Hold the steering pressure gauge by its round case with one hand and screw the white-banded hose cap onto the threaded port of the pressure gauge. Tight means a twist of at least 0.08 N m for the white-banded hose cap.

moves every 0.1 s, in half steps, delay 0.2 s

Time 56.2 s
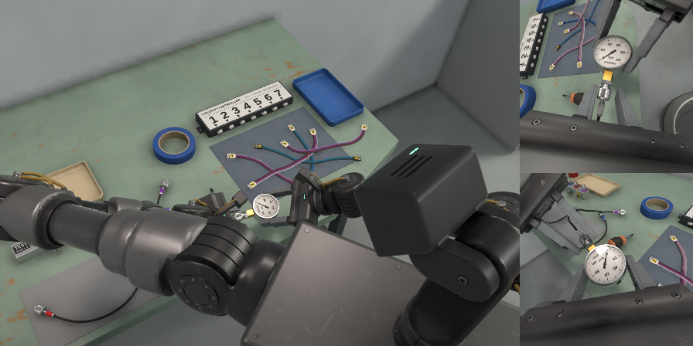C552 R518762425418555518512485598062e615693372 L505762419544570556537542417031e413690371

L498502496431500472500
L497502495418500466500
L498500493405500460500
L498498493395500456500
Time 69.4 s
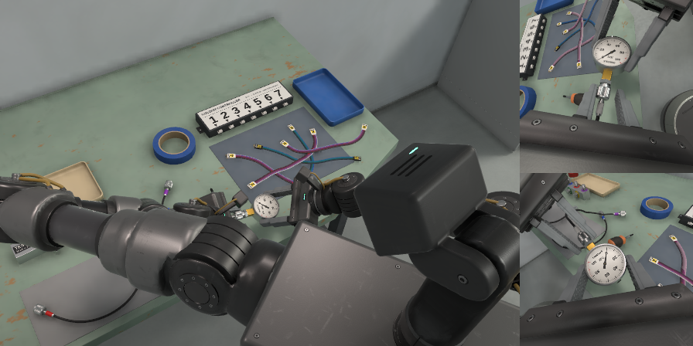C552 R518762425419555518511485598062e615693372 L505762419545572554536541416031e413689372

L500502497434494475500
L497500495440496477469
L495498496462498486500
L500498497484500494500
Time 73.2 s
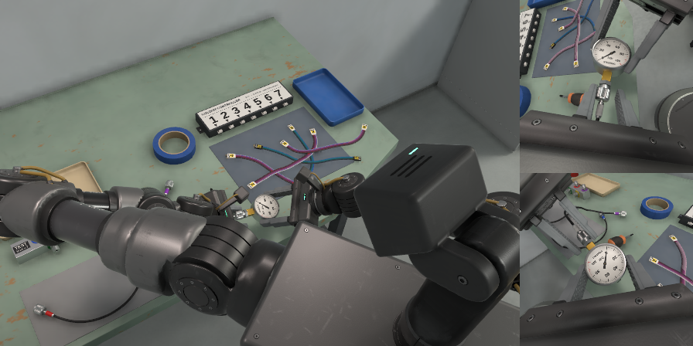C552 R518762425419555518511485598062e615693372 L506762419546575548536534413031e413687374

L497498497462498486500
hold
hold
hold
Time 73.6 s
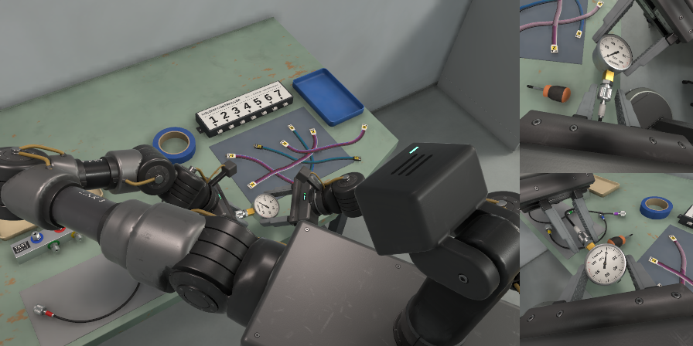C552 R518762425418555518511485598062e615693372 L505763418556580520542493409020e414682379

hold
hold
hold
L501500498516502506500
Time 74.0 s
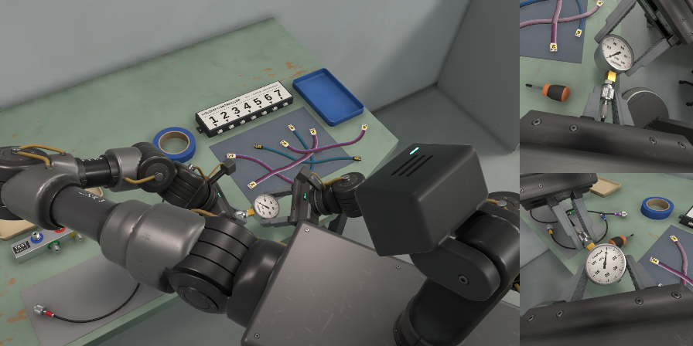C552 R518762425418555517511485598062e615693372 L505762418557580520542493409019e414682379

L501500498532504512500
L501500498538504514500
L500498500534504513500
L500498500521502510500
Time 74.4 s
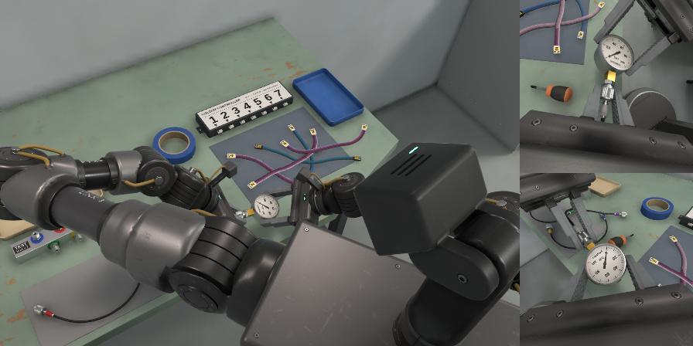C552 R518762425418555518510484598062e615693372 L505763419554580526541502409019e414682378

hold
hold
hold
hold
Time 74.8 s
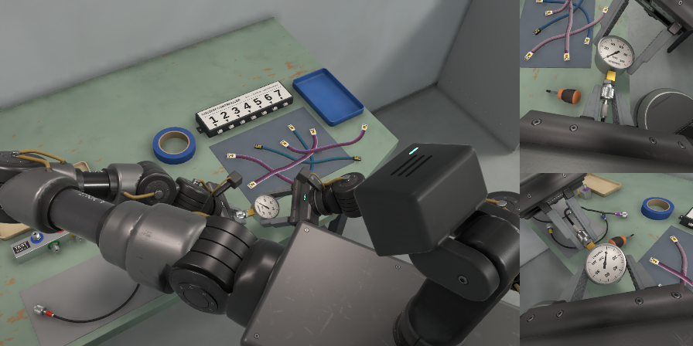C552 R518762425418555517510484598062e615693372 L505762419549579537540518410019e413683377

L503500497519504506500
L503500500534504513500
L503498497538504517500
L503498497532502515500
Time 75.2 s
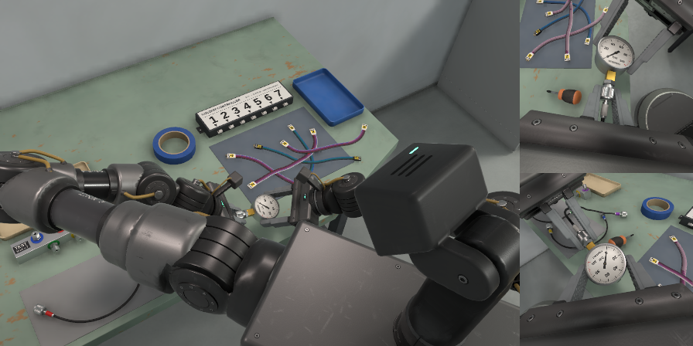C552 R518762425418555517510484598062e615693372 L505762419549578540539521410019e413683377

L503498497519502509500
hold
hold
hold
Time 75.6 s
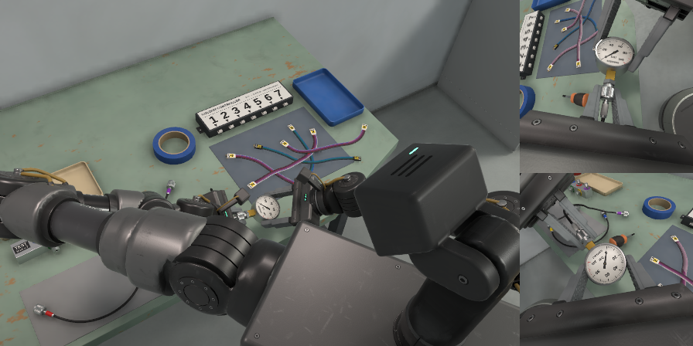C552 R518762424418555516509484598062e615693372 L505762419543572554535542416019e413689372

hold
hold
L501500496503500500512
hold
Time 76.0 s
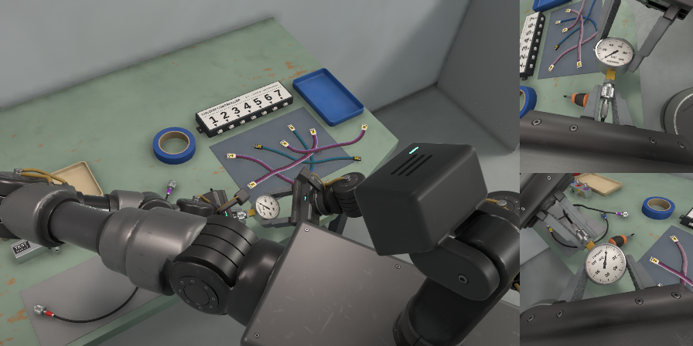C552 R518762424418555517509484598062e615693372 L505762419542572554534543416019e413689373

hold
hold
L501500498502500501500
hold
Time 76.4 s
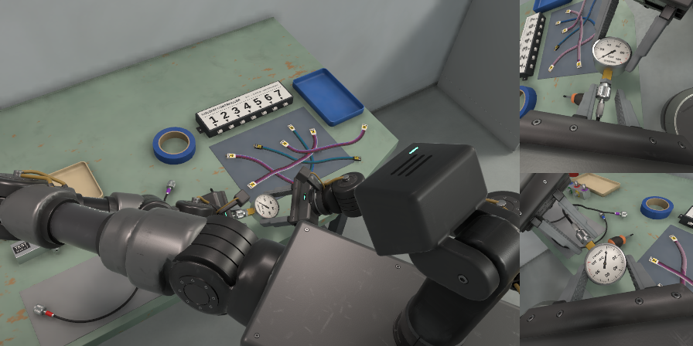C552 R518762425418555518511485598062e615693372 L505762419543572555534543417031e413690372

L504500498488500495500
L505500497465496483500
L504500495444494475500
L500500494433494473500
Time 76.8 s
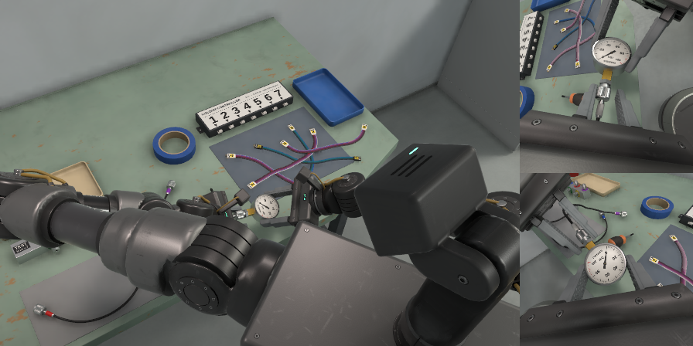C552 R518762425419555518511485598062e615693372 L505762419544573552535539415031e413689373

L497498495439496476469
L497498497462498486500
hold
hold
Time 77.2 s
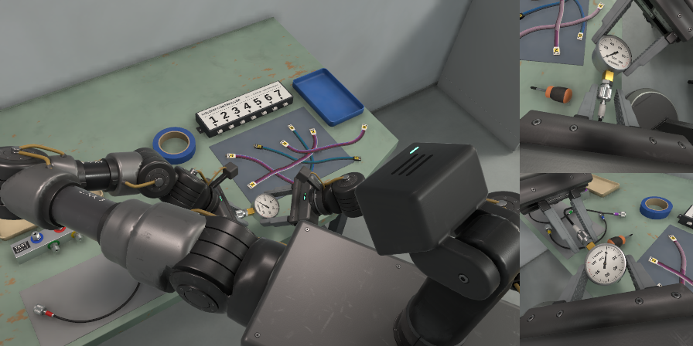C552 R518762425418555518511485598062e615693372 L505762418557580521542494409019e414682379

hold
hold
hold
hold
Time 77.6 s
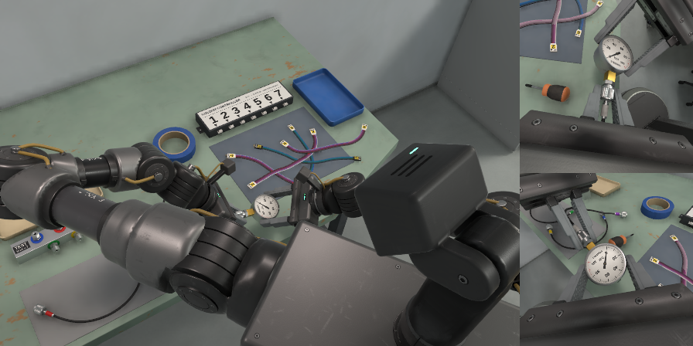C552 R518762425418555517511485598062e615693372 L505762418557580520542493409019e414682379

L501500498516502506500
L500500500531504513500
L501500498538504517500
L500498500535504515500
